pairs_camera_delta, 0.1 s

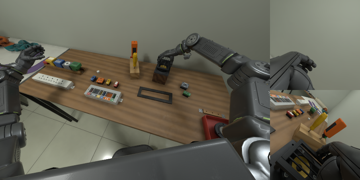R 210 -189 640, -8 53 84, -92 -36 14, 78, tips 12 -5 104, 18 86 105, 4 86 105, -11 85 102, -23 80 90. L -508 -206 486, 85 -45 26, 52 79 -33, 68, tips 13 1 105, 18 -79 106, 3 -79 105, -11 -80 102, -23 -80 90. Base. Camera 525, 0 -60 -80

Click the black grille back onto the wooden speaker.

R: position x=+0 y=-1 z=-2 grip=-15 thumb thumb_x=+1 thumb_y=+5 thumb_z=+1 index index_x=+0 index_y=-4 index_z=+1 middle middle_x=+0 middle_y=-1 middle_z=+0 ring ring_x=+0 ring_y=-2 ring_z=+0 little little_x=+0 little_y=+1 little_z=+0 | L: position x=+0 y=+0 z=+0 grip=-1 thumb thumb_x=+0 thumb_y=+0 thumb_z=+0 index index_x=+0 index_y=-1 index_z=+0 middle middle_x=+0 middle_y=+0 middle_z=+0 ring ring_x=+0 ring_y=-1 ring_z=+0 little little_x=+0 little_y=-1 little_z=+0 | base forward=+0 left=+0 turn_left=+0.0
